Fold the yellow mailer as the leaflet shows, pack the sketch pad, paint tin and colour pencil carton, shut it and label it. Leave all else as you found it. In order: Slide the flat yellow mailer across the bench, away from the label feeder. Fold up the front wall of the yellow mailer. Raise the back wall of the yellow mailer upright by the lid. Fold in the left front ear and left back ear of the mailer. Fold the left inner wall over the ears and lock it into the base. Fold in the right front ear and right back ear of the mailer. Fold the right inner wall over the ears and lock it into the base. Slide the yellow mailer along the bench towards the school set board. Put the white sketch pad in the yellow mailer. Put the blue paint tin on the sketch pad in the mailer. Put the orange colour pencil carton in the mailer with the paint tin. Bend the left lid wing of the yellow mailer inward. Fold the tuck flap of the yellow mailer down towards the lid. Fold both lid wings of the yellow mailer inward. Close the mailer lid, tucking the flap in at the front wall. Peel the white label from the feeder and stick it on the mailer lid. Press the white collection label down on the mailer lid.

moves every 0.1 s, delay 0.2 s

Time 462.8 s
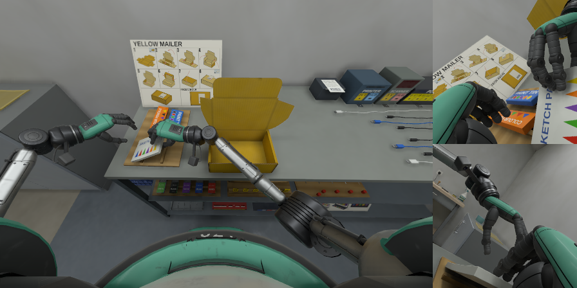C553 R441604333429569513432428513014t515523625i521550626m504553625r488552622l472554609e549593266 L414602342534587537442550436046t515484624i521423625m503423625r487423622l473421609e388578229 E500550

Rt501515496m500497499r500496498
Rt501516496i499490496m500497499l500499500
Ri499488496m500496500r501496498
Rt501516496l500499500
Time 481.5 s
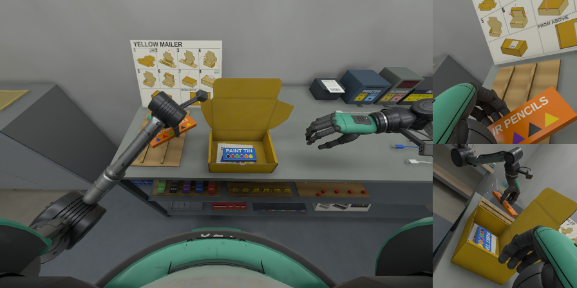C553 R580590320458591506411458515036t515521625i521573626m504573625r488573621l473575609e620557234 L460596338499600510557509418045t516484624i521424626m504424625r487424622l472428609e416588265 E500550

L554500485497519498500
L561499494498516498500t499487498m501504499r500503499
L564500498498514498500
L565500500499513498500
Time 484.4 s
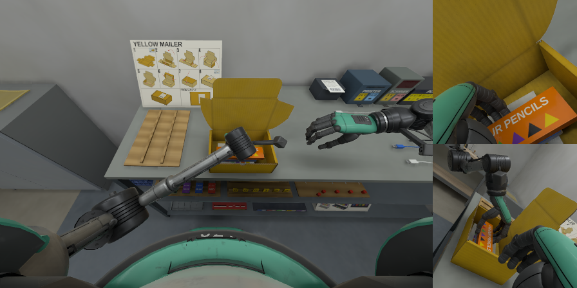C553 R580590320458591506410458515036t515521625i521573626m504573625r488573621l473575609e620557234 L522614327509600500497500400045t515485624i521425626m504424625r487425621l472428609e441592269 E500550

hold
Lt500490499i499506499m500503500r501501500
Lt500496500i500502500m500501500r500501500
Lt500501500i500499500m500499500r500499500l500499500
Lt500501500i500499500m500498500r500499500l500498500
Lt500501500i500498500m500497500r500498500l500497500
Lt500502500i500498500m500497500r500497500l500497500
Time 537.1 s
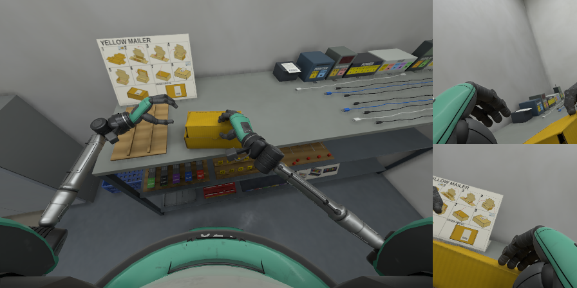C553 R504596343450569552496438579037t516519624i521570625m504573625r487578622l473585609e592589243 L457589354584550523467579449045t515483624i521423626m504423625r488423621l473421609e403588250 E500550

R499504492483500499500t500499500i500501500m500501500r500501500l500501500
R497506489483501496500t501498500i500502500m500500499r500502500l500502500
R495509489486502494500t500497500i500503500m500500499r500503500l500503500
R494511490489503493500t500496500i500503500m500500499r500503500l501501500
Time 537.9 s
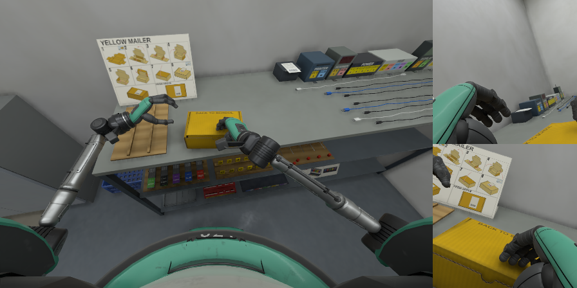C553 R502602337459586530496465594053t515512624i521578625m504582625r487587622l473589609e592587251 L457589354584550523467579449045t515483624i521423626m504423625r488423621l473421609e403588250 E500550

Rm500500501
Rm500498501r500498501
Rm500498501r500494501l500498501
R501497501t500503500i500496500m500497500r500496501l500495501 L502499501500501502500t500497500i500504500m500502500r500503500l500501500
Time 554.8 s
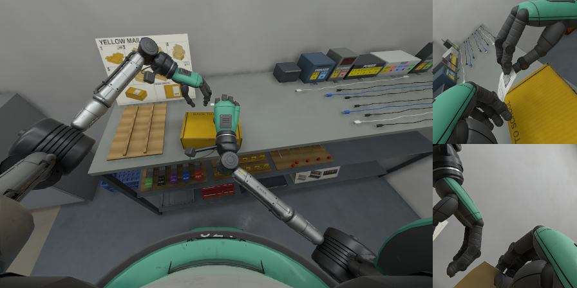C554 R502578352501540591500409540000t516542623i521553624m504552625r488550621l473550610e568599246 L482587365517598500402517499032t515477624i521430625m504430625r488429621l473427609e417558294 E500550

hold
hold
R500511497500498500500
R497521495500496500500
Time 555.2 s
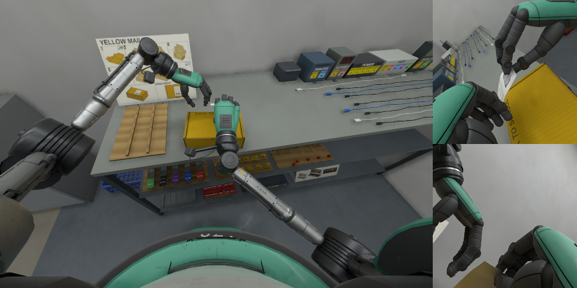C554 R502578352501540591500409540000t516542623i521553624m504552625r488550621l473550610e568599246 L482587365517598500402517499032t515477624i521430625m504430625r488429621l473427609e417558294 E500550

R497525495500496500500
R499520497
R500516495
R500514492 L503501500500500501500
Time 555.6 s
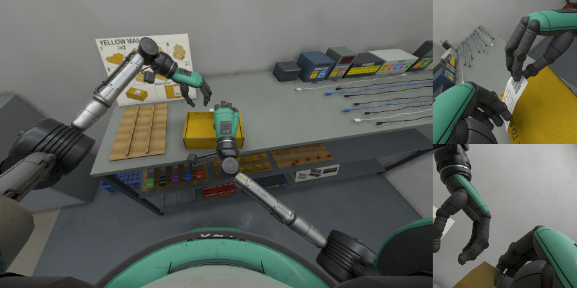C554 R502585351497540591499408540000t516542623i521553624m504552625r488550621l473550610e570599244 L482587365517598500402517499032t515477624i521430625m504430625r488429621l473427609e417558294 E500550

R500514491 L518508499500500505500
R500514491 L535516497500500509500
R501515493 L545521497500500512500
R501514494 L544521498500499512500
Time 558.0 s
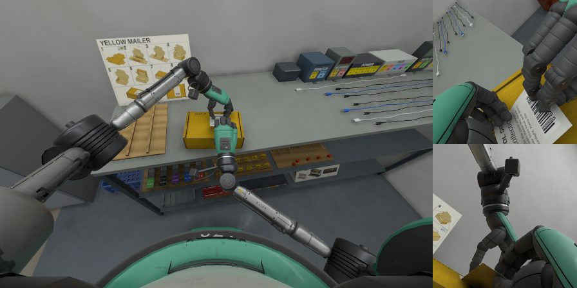C553 R502596346497540592499408540003t516537624i521556625m504555626r488553620l473553609e572599241 L502603364498600501400498499032t516478624i521430625m504430625r488429621l473427609e433559299 E500550

Rt498492500m500503500r500504500l500507500 Lm500498501
Ri500501500r500502500l499505500
Lt497497499
Rt498500500
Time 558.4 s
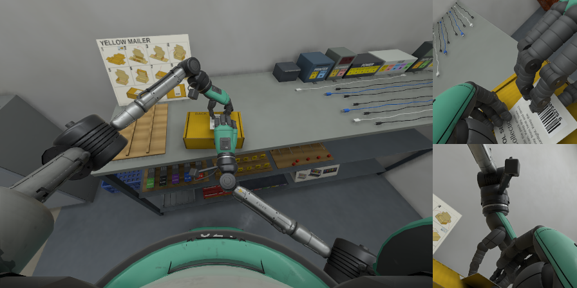C553 R502596346497540592499408540026t516524624i521564626m504565626r488565621l473565610e572599241 L502603364498600501400498499032t515477625i521430625m504430625r488429621l473427609e433559299 E500550

Rt498501500
Rt498502500
Rt498503500 Lm501498501
R501501496 L499513500499500501500t497496499i500496500
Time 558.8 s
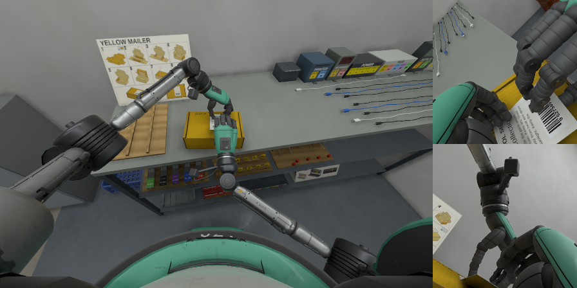C553 R502596346497540592499408540027t515523624i521565626m504565625r488566621l472568610e572599241 L502603364499600501400499499032t515477624i521430625m504430625r488429621l473427609e433559299 E500550

R501501485t499503501 Lt497496500i500495500
R501500476
R499499469 Lm500496502
R500500477t501502500 Li500496501
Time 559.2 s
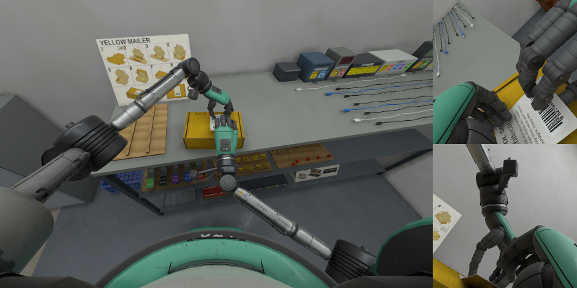C553 R502597344497540592499408540026t514524625i521565626m504565625r488566621l472568610e573599239 L503603364499600501400499499030t515475624i521430625m505431625r488429621l473427609e433560298 E500550

R500501490 Lt498500500m500497502
hold
Lt499501500
Rt500500499 Lm499496502
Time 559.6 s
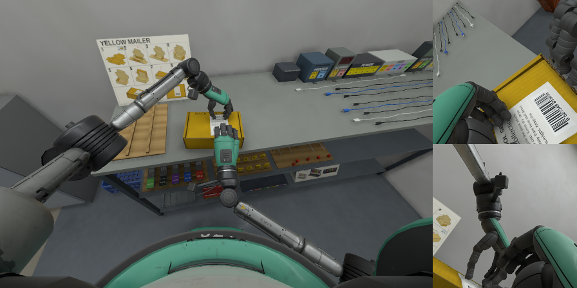C553 R501596335497540592499408540022t515528625i521565626m504565625r488566621l472568610e575598234 L502603364499600501400499499030t514474624i521429625m504430625r488429621l473427609e432560299 E500550

Lt499501500i500497501
Lt499502501i500497502
R500501503
R500502504
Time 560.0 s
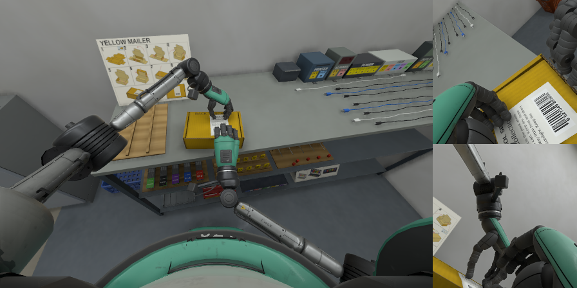C553 R501596335497540592499408540022t515528624i521565626m504565625r488566621l472568610e575598234 L502603364499600501400499499030t514475624i521430625m504430625r488429621l473427609e432560299 E500550

R500502504 Lt500502500i501496501m500496502
Lt500503500
Lm500496502
Lt500503500
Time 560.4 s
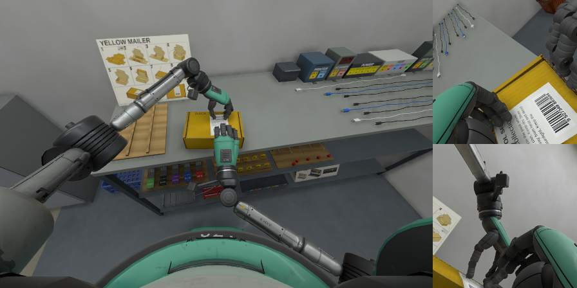C553 R501597335497540592499408540022t515528624i521565626m504565625r488566621l472568610e575598234 L503603364500600501400500499030t514475624i521430626m504430625r488429621l473427609e432560298 E500550

Li501495501
R512493499 Lm500495502
R529484496 Lt500503501
R542480497 L497506500499500501500
R546481501 L495497499499500499500i500495500
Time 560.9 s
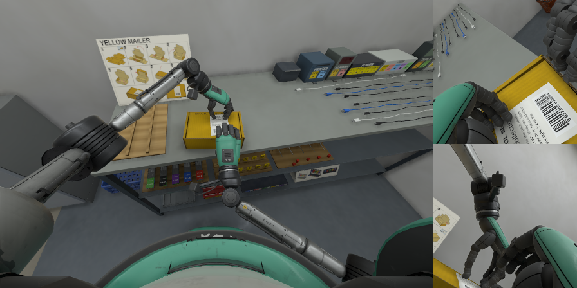C553 R504595335497540592499408540022t515528624i521565626m504565625r488566621l472568610e576598234 L503603364500600501400500499031t515476624i521430626m504430625r488429621l473427609e432560298 E500550

R547484506e541477497 L495493486m499496501
R548487509 L497493469t501500499i500501499e471509488
R548489510 L499499467t501498500i500503500m500503499
R548490509 L499506481t500498500i500503500m501504499
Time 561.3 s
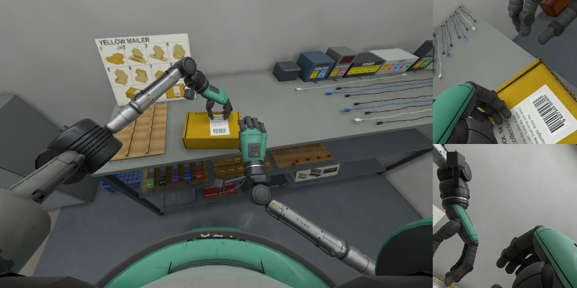C554 R522587334496541591499409541022t515528624i521565626m504565625r488566621l472568610e591591229 L501601360501600500400501499038t514479625i521426626m504425627r488429621l473427609e429561296 E500550

R549490510 L500510496t500499500
R549491511 L500512501m500502499
R535493509 L501509501
R516497504 L500508500t499499500i500501500
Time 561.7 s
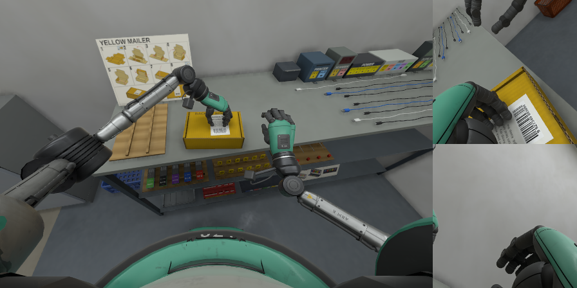C553 R542583338496540591499408540022t515528624i521565626m504565625r488566621l472568610e606578229 L501603354501600501400501499034t516478625i521429626m504429626r488429621l473427609e423564293 E500550

L499502500t499498500
L499495500
L500492489t499498500
L501492472t500499500
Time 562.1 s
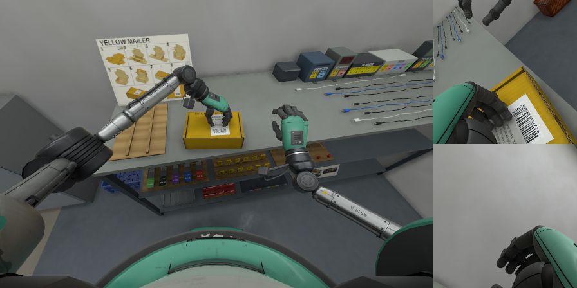C553 R549582340497540591499408540022t515528624i521565626m504565625r488566621l472568610e612571228 L501603354500600500400500499032t515477625i521430626m504430625r488429621l473427609e423564294 E500550

L500500470
L499505484t500501500
L499510497
L500512501
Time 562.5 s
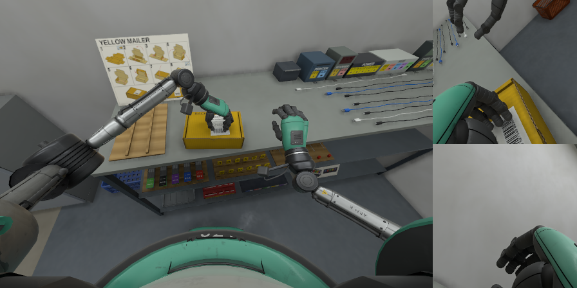C553 R549582340497540592499408540022t515528624i521565626m504565625r488566621l472568610e612571228 L501601345501600501400501499031t515476625i521430626m504430625r488429621l473427609e418566291 E500550

L501509501
Lt500499500
L500499500
L499487500499500499500
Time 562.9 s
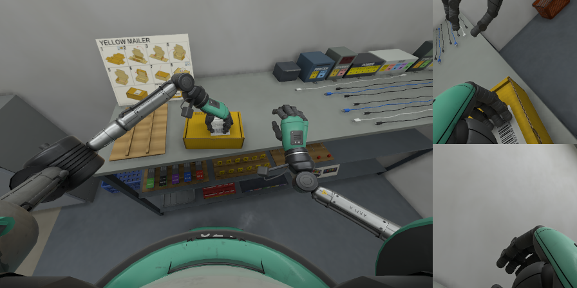C553 R549582340497540592499408540022t515528624i521565626m504565625r488566621l472568610e612572228 L501603345501600501400501499033t515478624i521430626m504430625r488429621l473427609e418567290 E500550

L488479502500499497500t500499500
L471478505501497495500
L459483506501496493500
L455485507500496492500
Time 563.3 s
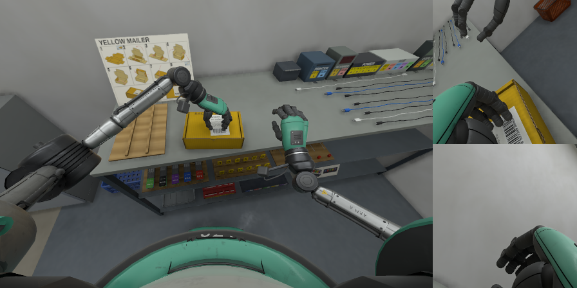C554 R549582340497540591499409540022t515528624i521565626m504565625r488566621l472568610e612571228 L498598345503600501400503498032t515476624i521430626m504430625r488429621l473427609e416566289 E500550

L456486507500496493500
L457486508500496494500e474494484
L458485508501496494500e476493485
L457485507501495493500e478494484
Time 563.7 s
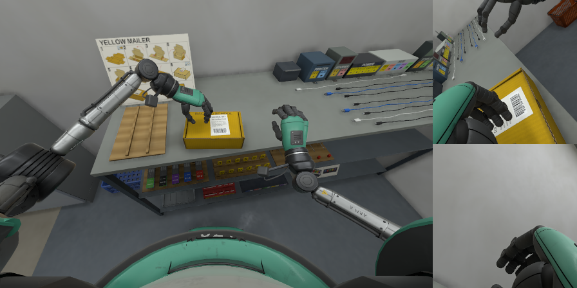C554 R549582340497540591499408540022t515528624i521565626m504565625r488566621l472568610e612571228 L481592349513599502401513492032t515476624i521430626m504430625r488429621l473427609e405565283 E500550

L457486507500495493500e481495485
L457486507500496493500
L469490505500497495500
L485495502
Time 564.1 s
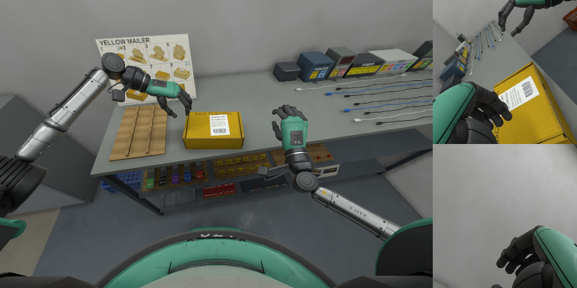C553 R549582340497540591499408540022t515528624i521565626m504565625r488566621l472568610e612571228 L464586352522597504404523486032t515476624i521430626m504430625r488429621l473427609e396563277 E500550

hold
hold
hold
hold
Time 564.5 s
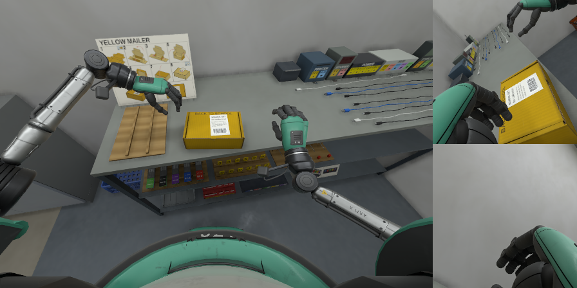C554 R549582340497540591499408540022t515528624i521565626m504565625r488566621l472568610e612572228 L458584353526597504405526484032t515476624i521430626m504430625r488429621l473427609e393562275 E500550

L500500500
R500499499
R500499498
hold
hold
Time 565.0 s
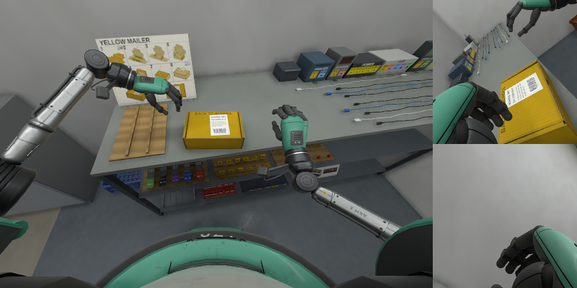C554 R549582340497540591499408540022t515528624i521565626m504565625r488566621l472568610e612571228 L458584353525597504405526484032t515476624i521430626m504430625r488429621l473427609e393562275 E500550

hold
hold
hold
hold
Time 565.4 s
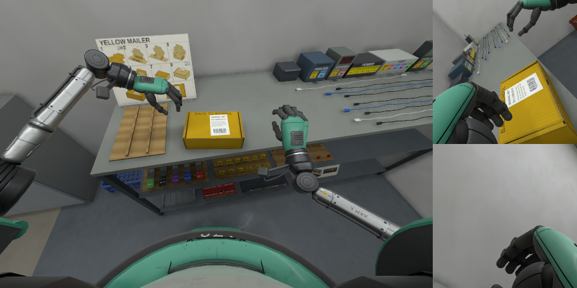C554 R549582339497540591499408540022t515528624i521565626m504565625r488566621l472568610e612571228 L458584353525597504405526484032t515476624i521430626m504430625r488429621l473427609e393562275 E500550

hold
hold
hold
hold
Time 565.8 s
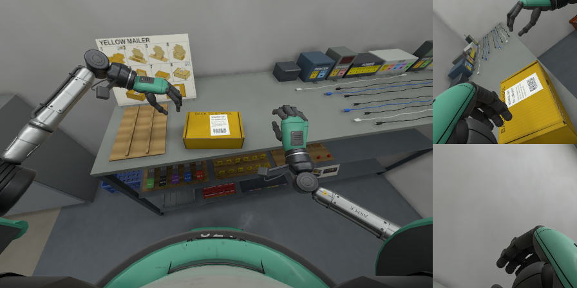C554 R549582339497540591499408540022t515528624i521565626m504565625r488566621l472568610e612571228 L458584353525597504405526484032t515476624i521430626m504430625r488429621l473427609e393562275 E500550

done
